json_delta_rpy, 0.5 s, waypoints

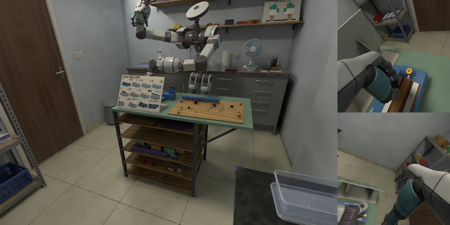R 649 -220 1495, 0 0 -100, 100 0 0, 119, tips 21 -14 152, 30 130 154, 6 130 155. L 697 -172 916, -11 3 -99, -95 30 11, 24, tips 21 -36 153, 34 -80 155, 9 -80 155. Base. Camera 1834 1043 1395, -70 -58 -41, -63 78 -4

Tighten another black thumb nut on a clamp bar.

{"right": {"position": {"x": 0.3, "y": -0.4, "z": -0.8}, "thumb": {"thumb_x": 0.0, "thumb_y": 0.1, "thumb_z": 0.0}}, "left": {"position": {"x": -0.9, "y": -2.0, "z": -3.2}, "rotation": {"roll": 0.4, "pitch": -0.5, "yaw": 52.1}, "thumb": {"thumb_x": -0.2, "thumb_y": 0.2, "thumb_z": 0.0}, "index": {"index_x": 0.2, "index_y": -0.3, "index_z": 0.4}, "middle": {"middle_x": 0.0, "middle_y": 0.4, "middle_z": -0.1}}, "base": {"forward": 0.0, "left": 0.1, "turn_left": 0.0}}
